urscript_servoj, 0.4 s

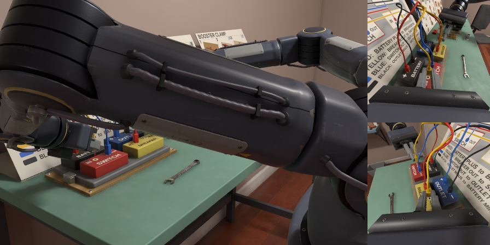R joints 36 70 63 79 -33 43 -62, 610 -54 90, 21 79 -58, 97 -26 0, 11. L joints 36 58 40 76 9 48 -97, 611 137 89, 22 -83 -51, -97 -26 0, 11. Torso joints 525. Base. Camera 16 619 374, 56 -77 -30, -81 -58 0
servoj([0.6323, 1.2224, 1.0983, 1.3800, -0.5840, 0.7498, -1.0876]) # right
rq_move(230) # right
servoj([0.6310, 1.0201, 0.7054, 1.3225, 0.1542, 0.8407, -1.6927]) # left
rq_move(230) # left
set_torso([0.525])
set_base([0.000, 0.000, 0.0000])

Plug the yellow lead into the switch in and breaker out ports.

servoj([0.6332, 1.2300, 1.0939, 1.3799, -0.5870, 0.7449, -1.0923]) # right
rq_move(255) # right
servoj([0.6339, 1.0282, 0.7042, 1.3220, 0.1523, 0.8376, -1.6992]) # left
rq_move(255) # left
set_base([0.000, 0.000, 0.0001])
